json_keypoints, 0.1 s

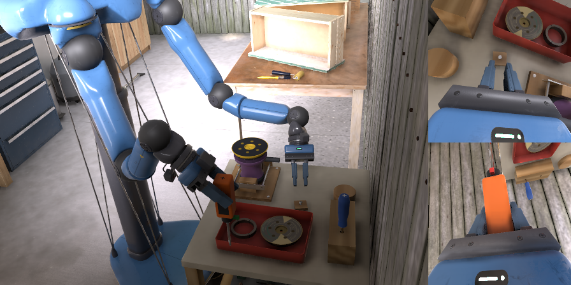R 631 -369 1094, 71 18 -69, -24 97 1, 46. L 660 22 863, 28 -65 -71, -92 -39 0, 23. Base. Camera 1064 -1038 1720, -48 71 -51, 86 50 -11
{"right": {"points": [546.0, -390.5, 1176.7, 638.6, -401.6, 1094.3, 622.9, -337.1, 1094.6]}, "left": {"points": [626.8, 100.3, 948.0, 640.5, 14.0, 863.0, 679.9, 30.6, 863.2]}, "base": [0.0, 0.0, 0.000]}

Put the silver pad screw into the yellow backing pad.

{"right": {"points": [545.4, -390.3, 1177.7, 636.9, -396.6, 1095.4, 623.5, -341.8, 1095.6]}, "left": {"points": [629.0, 93.6, 944.4, 642.9, 7.2, 859.5, 682.3, 23.8, 859.8]}, "base": [-0.1, 0.1, 0.000]}
